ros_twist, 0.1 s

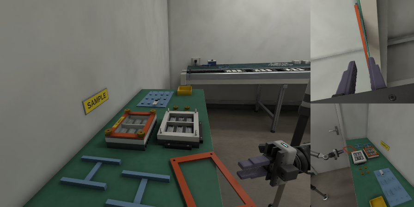R 651 245 17, 99 14 -2, -2 -2 -100, 22. Base. Camera 868 574 346, 0 -93 -36, -100 2 -6

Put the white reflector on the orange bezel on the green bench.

twist: {linear: {x: 0.043, y: -0.089, z: 0.152}, angular: {x: -1.00, y: 0.20, z: 0.18}}
gripper: {position: 0.013}
cmd_vel: {linear: {x: 0.000, y: 0.000}, angular: {z: 0.00}}
